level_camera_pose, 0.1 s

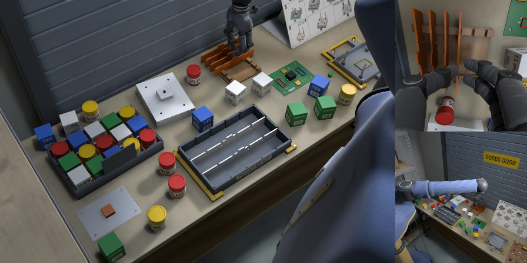R 150 1157 1288, 0 100 -1, 59 -1 -81, 7, tips 0 -16 177, 15 14 178, -15 14 178. Base. Camera 1268, 0 79 61, 100 0 0
R538789572500600499559499419007t500500500i500500500m500500500 B500500500

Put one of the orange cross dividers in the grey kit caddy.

R538790573499600499559500419007m500499500
